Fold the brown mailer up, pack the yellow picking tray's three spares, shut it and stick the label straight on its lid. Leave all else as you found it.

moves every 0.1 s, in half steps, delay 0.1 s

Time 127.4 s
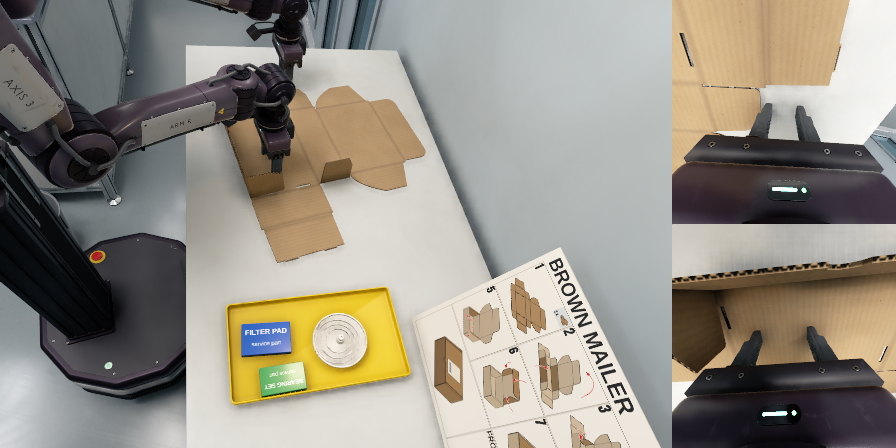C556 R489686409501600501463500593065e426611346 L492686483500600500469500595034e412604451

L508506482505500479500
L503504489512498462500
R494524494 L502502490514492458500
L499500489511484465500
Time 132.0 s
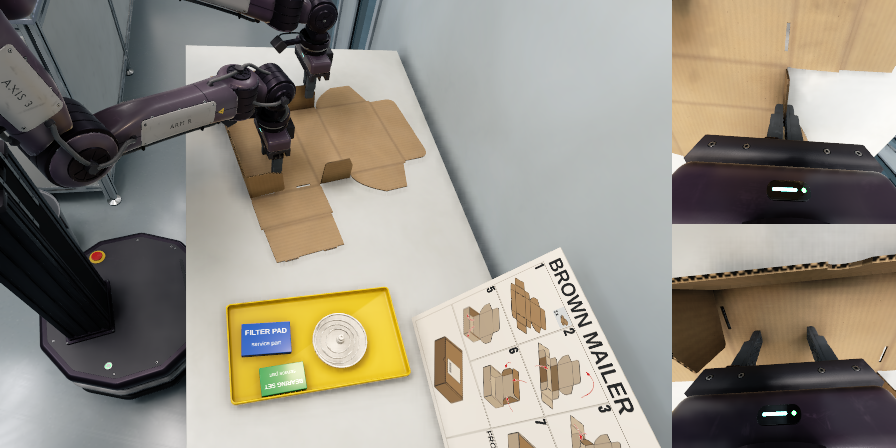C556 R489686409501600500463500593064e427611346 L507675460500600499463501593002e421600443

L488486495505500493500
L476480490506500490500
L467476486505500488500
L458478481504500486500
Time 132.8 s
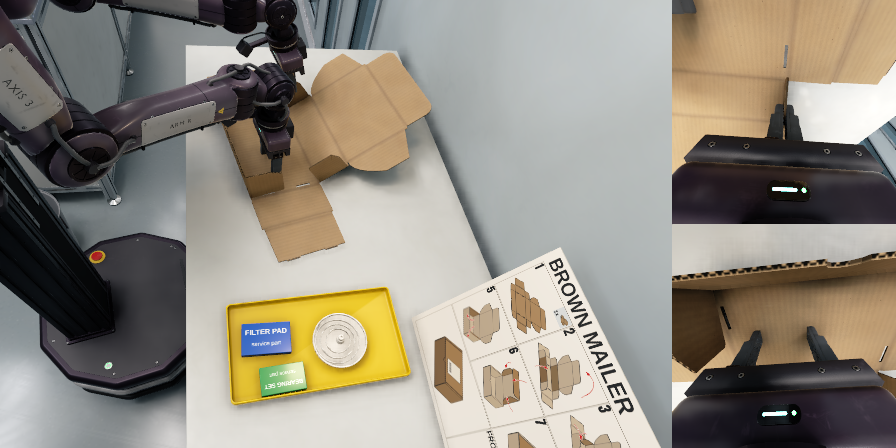C556 R488686409501600500462500592064e426611346 L494670456524596510462500592002e389612441

L446520472504504486500
L452528474503502489500
R501520493 L460532476504502491500
R501496493502504495500 L469532480502502495500e462496484
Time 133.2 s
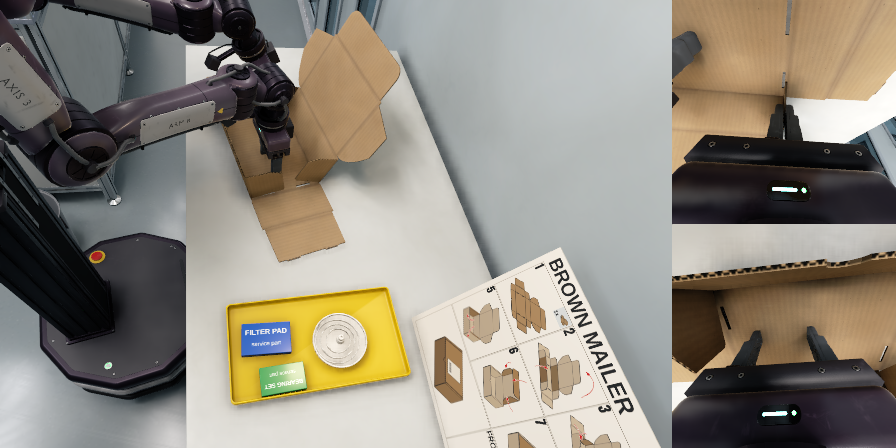C556 R488686409501600500462500592064e427611346 L485672451538591516462500592002e374612440

R502464492503504489500 L476530485500502496500
R501420493508502480500 L484522488
R494396485510500476500
R497400461508500477500
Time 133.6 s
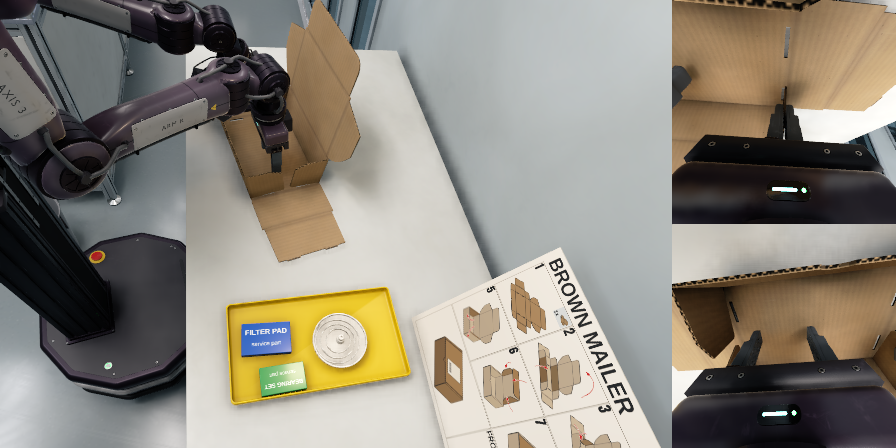C556 R488674408511599504463500593065e424612335 L481675450542589517462500593002e370612438

R511416435508500480500
R527452411
R541482394500500500500
R545502390497500504500
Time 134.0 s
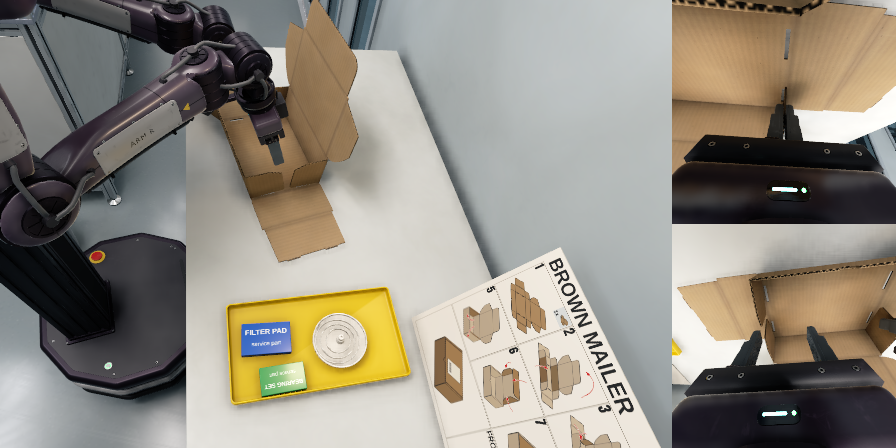C556 R492659392522597509463500593065e416612323 L481676450542589517462500592002e370612438

R545512390497500506500
R548524390497500506500
R549536397496500509500
R552546402494502510500
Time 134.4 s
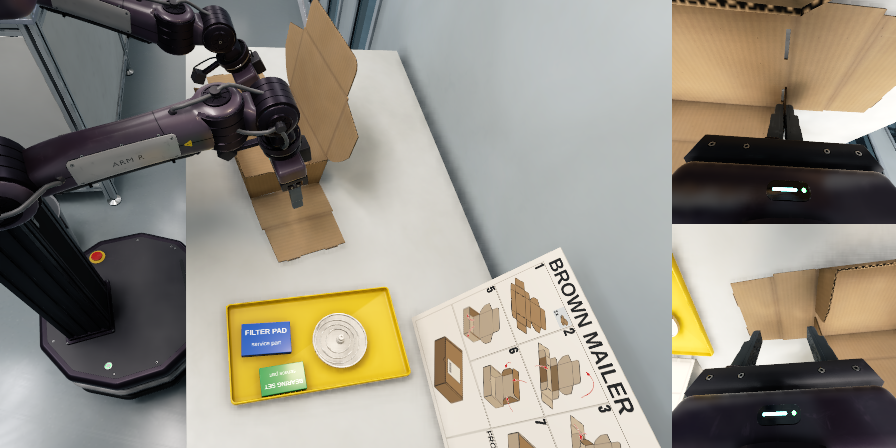C556 R503663368517598507462500593065e410612332 L481676450542589517462500593002e370612438

R551552405494502510500 L496510493499502503500
R550556407495500512500
R546556416495500512500
R531556443493500513500
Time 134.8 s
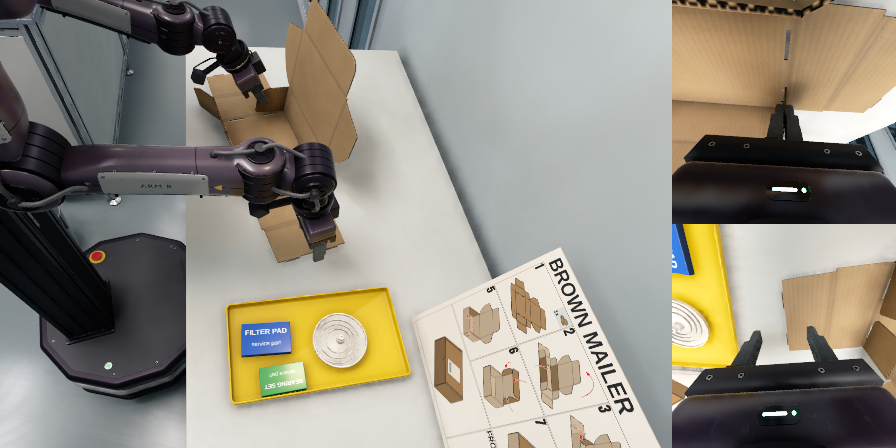C556 R515675347508600504463499593065e423612336 L481676450542589517462500593002e370612439

R514552475495500512500
R504530491497500506500
R499508498
hold
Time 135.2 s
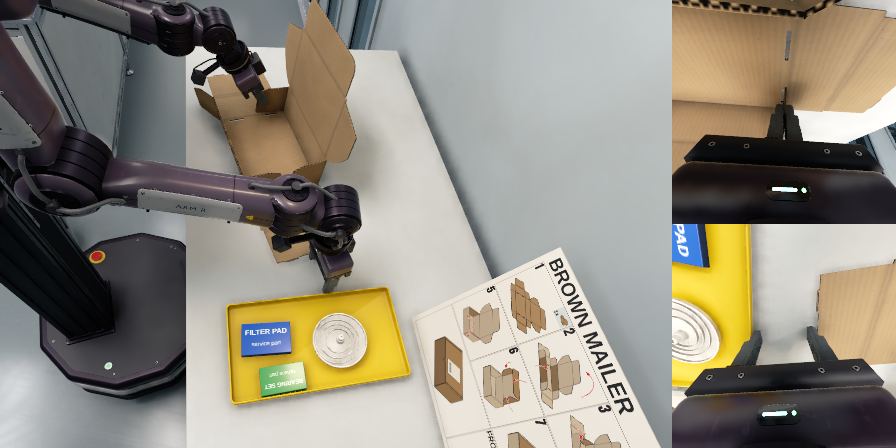C556 R518684341500600501463500593065e429612335 L481676449542589517462500593002e370612439

hold
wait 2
R498500501
R496500502
hold
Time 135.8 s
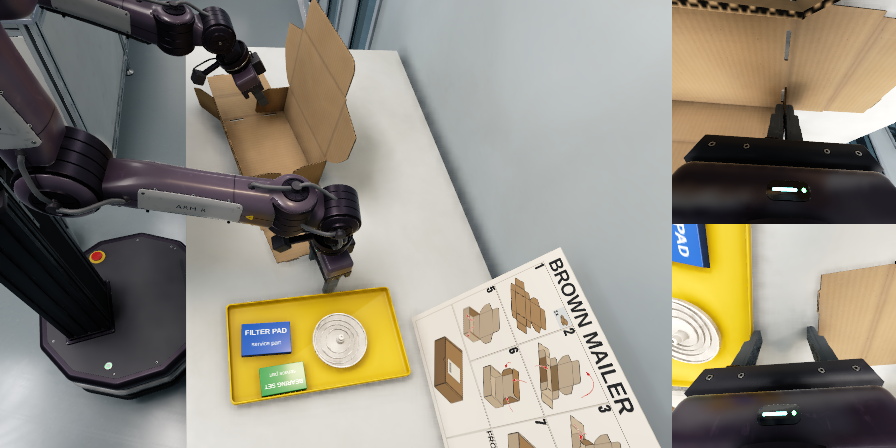C556 R518685341501600500463500593065e429612335 L481676449542589517462500593002e370612438

hold
hold
hold
Re504500491
Re506498481
